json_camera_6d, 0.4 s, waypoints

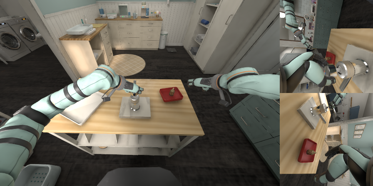R 309 -30 508, 32 21 92, -83 -41 38, 61, tips 13 2 104, 17 76 105, 3 76 105. L -31 -7 510, 5 18 98, -100 -7 6, 36, tips 12 -15 104, 17 -64 105, 3 -64 105. Camera 1352, 0 -68 -73
{"right": {"position": [0.309, -0.030, 0.508], "rotation": [-0.464, 0.885, -0.046, -0.827, -0.414, 0.381], "gripper": 0.061, "thumb": [0.013, 0.002, 0.104], "index": [0.017, 0.076, 0.105], "middle": [0.003, 0.076, 0.105]}, "left": {"position": [-0.031, -0.007, 0.510], "rotation": [-0.078, 0.982, -0.173, -0.996, -0.069, 0.060], "gripper": 0.036, "thumb": [0.012, -0.015, 0.104], "index": [0.017, -0.064, 0.105], "middle": [0.003, -0.064, 0.105]}}

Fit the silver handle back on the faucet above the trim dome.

{"right": {"position": [0.309, -0.030, 0.508], "rotation": [-0.464, 0.885, -0.045, -0.827, -0.414, 0.381], "gripper": 0.062, "thumb": [0.012, 0.002, 0.104], "index": [0.017, 0.076, 0.105], "middle": [0.003, 0.076, 0.105]}, "left": {"position": [-0.031, -0.002, 0.516], "rotation": [-0.078, 0.990, -0.119, -0.995, -0.070, 0.072], "gripper": 0.022, "thumb": [0.014, -0.050, 0.092], "index": [0.017, -0.041, 0.099], "middle": [0.004, -0.051, 0.101]}}
